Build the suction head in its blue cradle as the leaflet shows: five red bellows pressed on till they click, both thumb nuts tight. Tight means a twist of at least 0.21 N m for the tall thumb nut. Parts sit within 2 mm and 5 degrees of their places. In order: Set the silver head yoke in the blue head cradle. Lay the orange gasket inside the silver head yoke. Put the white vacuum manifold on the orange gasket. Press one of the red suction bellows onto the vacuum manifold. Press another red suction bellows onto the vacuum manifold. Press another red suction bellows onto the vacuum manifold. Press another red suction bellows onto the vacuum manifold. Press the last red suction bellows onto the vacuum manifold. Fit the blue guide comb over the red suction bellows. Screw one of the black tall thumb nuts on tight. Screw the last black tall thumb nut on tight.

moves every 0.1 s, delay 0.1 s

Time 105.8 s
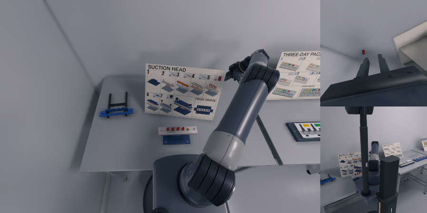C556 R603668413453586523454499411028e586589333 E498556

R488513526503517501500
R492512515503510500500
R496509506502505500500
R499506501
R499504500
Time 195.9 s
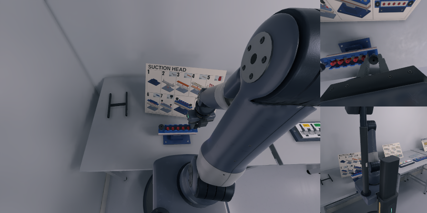C556 R546660322500600500600500503027e541528280 E498556

R500500500500553501500
R500500500500552501500
R500500500500552501500
R500500500500552501500
R500500500501552500500
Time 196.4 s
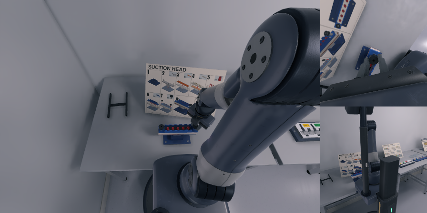C556 R546660322500600499550499413027e541528280 E498556

R500500500501553500500
R500500500501552501500
R500500500500552501500
R500500500500552500500
R500500500500552500500
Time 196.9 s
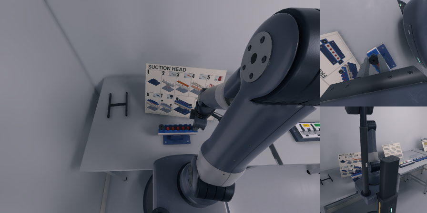C556 R546660322500600500464500407027e541528280 E498556

R500500500500552500500
R500500500500550500500
R500500500500540500500
R500500500500530500500
R500500500500516500500
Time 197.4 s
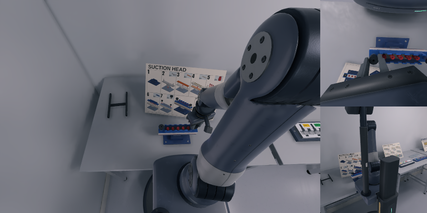C556 R546660322500600500404500471027e541528280 E498556

hold
hold
R500500500500489500510
R500500500500477500508
R500500500500464500500
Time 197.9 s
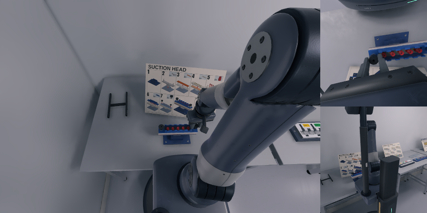C556 R546660323500600500403500474031e541528280 E498556

R500500500500453500500
R500500500500449500500
R501500499500448500500
R501500499500447500500
R500500500500447500500
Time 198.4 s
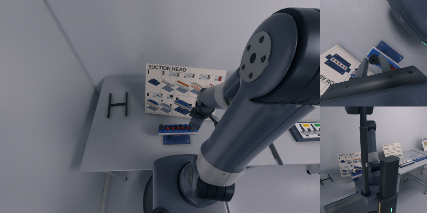C556 R546660322500600500450500413035e541528280 E498556

R500500500500448500500
R501499500500448500500
R501499500500448500500
R500500500500448500500
R500500499500448500500
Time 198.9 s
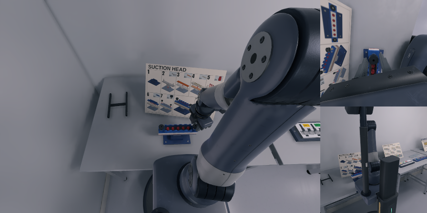C556 R546660323500600500545500411035e541528280 E498556

R500500499500448500500
R501500500500448500500
R501500500500447500500
R500500500500448500500
R500500500500449500500
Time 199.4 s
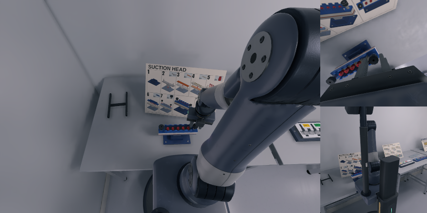C556 R546660322500600500599500489035e541528280 E498556

R500500500500448500500
R501499500500448500500
R501499500501447499500
R500500499501448499500
R500500499500448500500
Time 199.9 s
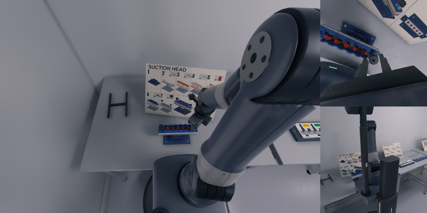C556 R546660323500600500565500576035e541528280 E498556

R501500500500448500500
R501500500500447500500
R500500500500447500500
R500500500500448500500
R500500500500450499500
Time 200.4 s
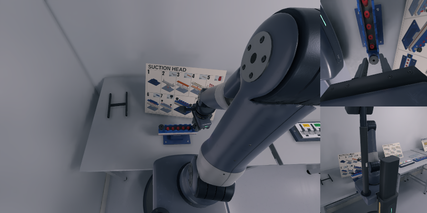C556 R546660323500600500473500596035e541528280 E498556

R500499500500460499500
R500499500500472500482
R501500499500495501500
R501500499500518500500
R500500500500536500500
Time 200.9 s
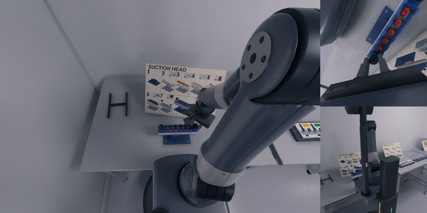C556 R546660322500600500427500568026e541528280 E498556

R500500500500547500500
R501500500500552500500
R501500500500552500500
R500500500500553500500
R500500500500552500500
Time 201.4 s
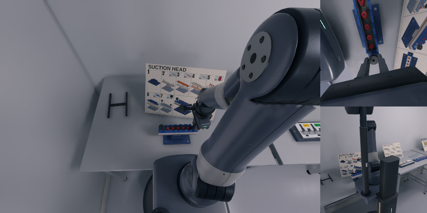C556 R546660323500600500498500600025e541528280 E498556

R500500500500552501500
R500500500500552501500
R500500500500553500500
R500500499500553500500
R500500499500553501500
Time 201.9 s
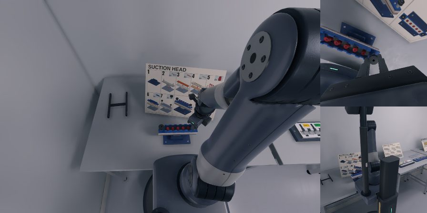C556 R546660323500600500581500558025e541528280 E498556

R500500500500552501500
R500500500500552500500
R500500500500552500500
R500500500501553501500
R500500500501553501500
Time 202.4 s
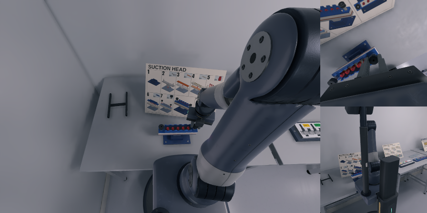C556 R546660322500600500589500455025e541528280 E498556

R500500500500552500500
R500500500500552500500
R500500500501552501500
R500500500501551501500
R500500500500552500500
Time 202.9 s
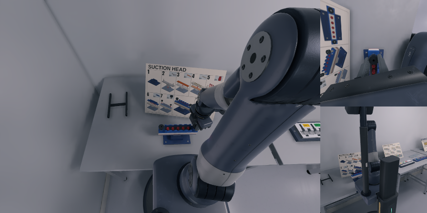C556 R546660322500600500513500401025e541528280 E498556

R500500500500553500500
R500501500501552501500
R500500500501552500500
R500500500500552500500
R500501500500551500500
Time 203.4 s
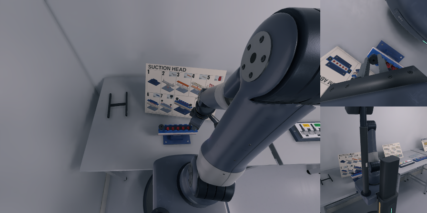C556 R546660322500600500424500435025e541528280 E498556

R500501500500541500500
R500500500500529500500
R500500500500516500500
hold
hold
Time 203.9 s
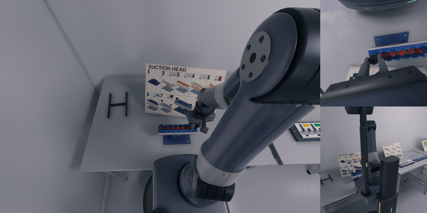C556 R546660322500600500401500485025e541528280 E498556

R500500500500489500510
R500500500500476500500
R500500500500464500500
R500500500500454500500
R501500499500449500500
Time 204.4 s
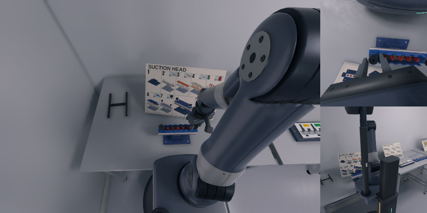C556 R546660323500600500416500446035e541528281 E498556

R501500499500448500500
R500500500500448500500
R500500500500448500500
R500500500500447500500
R501500500500448500500
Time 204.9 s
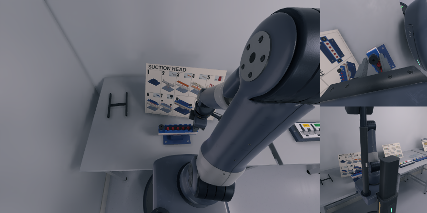C556 R546660322500600500498500400035e541528280 E498556

R501500500500449500500
R500500500500448500500
R500499499500448500500
R500499499500448500500
R501500500500448500500
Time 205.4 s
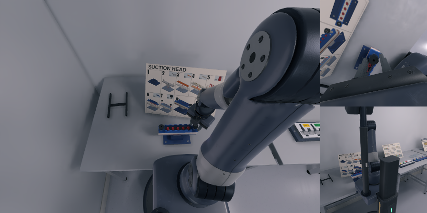C556 R546660322500600500576500435035e541528280 E498556

R501500500500447500500
R500500500500448500500
R500500500500449500500
R501500500500448500500
R501500500500447499500
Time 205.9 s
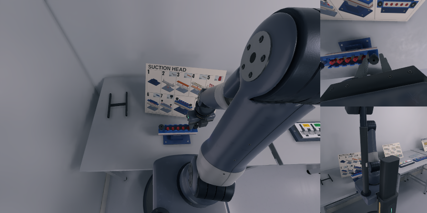C556 R546660323500600500597500526035e541528281 E498556

R500500500500447499500
R500500499500447500500
R500499499500447500500
R501499500500450500500
R501500500500460500500
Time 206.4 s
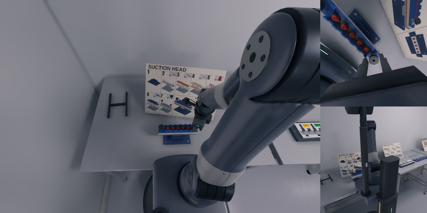C556 R546660322500600500522500598035e541528280 E498556

R500500500500472500482
R500500500500495500500
R500500500500517500500
R501500500500535500500
R501500500500546500500
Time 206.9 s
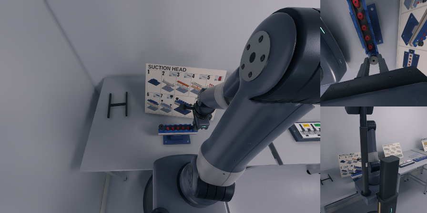C556 R546660323500600500502500600025e541528281 E498556

R501500500500551500500
R500500499500551500500
R500500499500552500500
R500500500500551500500
R500500500500552500500
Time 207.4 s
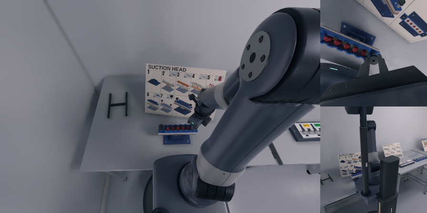C556 R546660322500600500581500559025e541528281 E498556

R500500500501552500500
R500500500501551501500
R500500500500552501500
R500500500500552500500
R500500500500552500500
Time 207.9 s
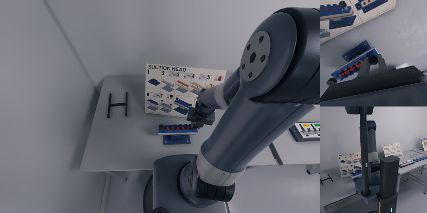C556 R546660323500600500594500467025e541528281 E498556

R500500500500551501500
R500500500500551501500
R500500500500551501500
R500500500500550501500
R499500500500542501500
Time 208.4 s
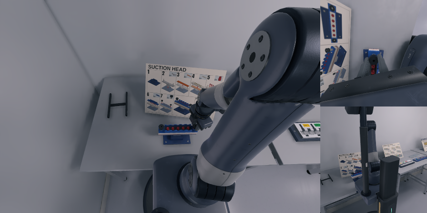C556 R546660323500600500526500404025e541528281 E498556

R499500500501529500500
R500500500501516500500
hold
hold
R500500500500512500500
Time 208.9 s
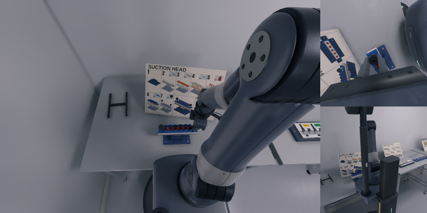C556 R546660323500600500480500402025e541528281 E498556

R500500500500523500500
R500500500500528500500
R500500500501526500500
R500500500501516500500
R500500500500506500500
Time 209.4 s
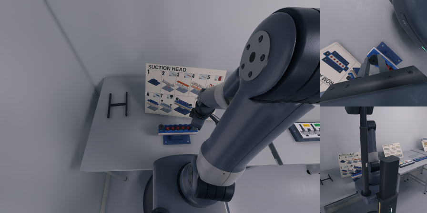C556 R546660322500600500443500418025e541528281 E498556

hold
hold
R500500500500512500500
R500500500500523501500
R500500500500527501500
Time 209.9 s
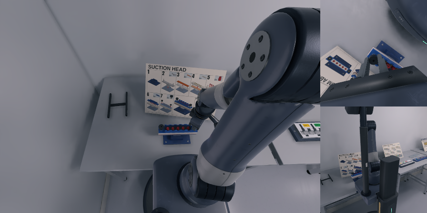C556 R546660322500600500432500426025e541528281 E498556

R500500500500526500500
R500500500500517500500
hold
hold
R500500501501505500500
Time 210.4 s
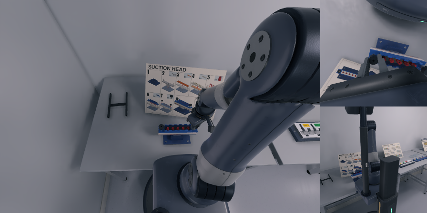C556 R546660322500600500414500449025e541528281 E498556

R500500501501509500500
R500500501500510500500
R500500501500510500500
R500500501500507500500
hold
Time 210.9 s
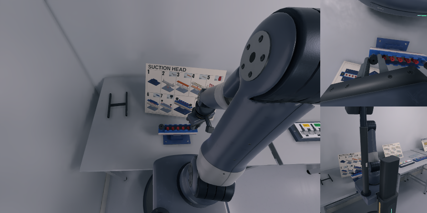C556 R546660322500600499408500460025e541528281 E498556

hold
R500500501501500500500
R500500501501498500500
hold
R500500500500499500510
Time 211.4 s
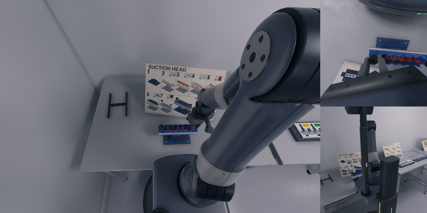C556 R546660323500600500409500460025e541528281 E498556

hold
hold
hold
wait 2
R500494499
R500487499500498500540
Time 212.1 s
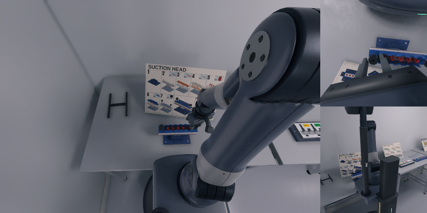C556 R546659322500600500409500459035e540528279 E498556

R497480499500489500540
R492476500500478500540
R482475500500465500534
R473478499500456500500
R469480498500452500500
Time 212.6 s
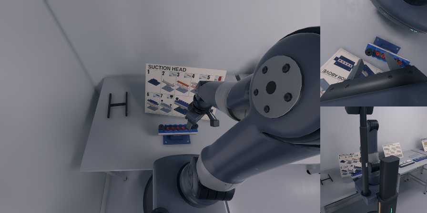C556 R540648322501600500432501426068e539526268 E498556

R469483498499455501500
R474486499499463501500
R479488500500472501500
R486490499500482500500
R492492499500490500500
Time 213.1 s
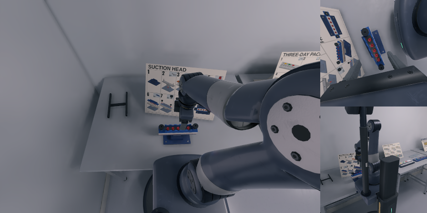C556 R526640322501600500497500400080e539526259 E498556

R497494500500494501500
R499496501500497501500
hold
hold
R501500499
hold
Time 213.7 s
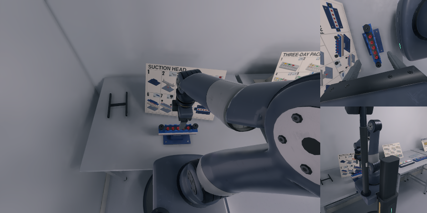C556 R524638322500600500502500400080e539526258 E498556

hold
hold
hold
hold
hold
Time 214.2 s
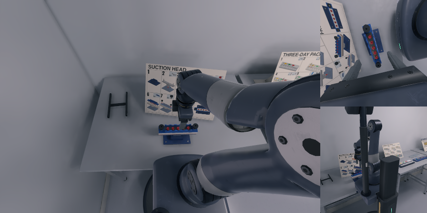C556 R525638322500600500502500400080e539526257 E498556

hold
hold
hold
hold
hold
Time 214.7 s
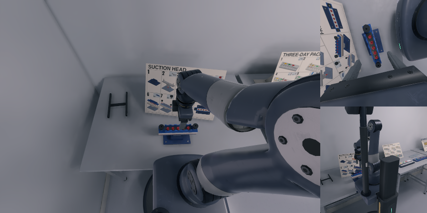C556 R525638322500600500502500400080e539526257 E498556

done
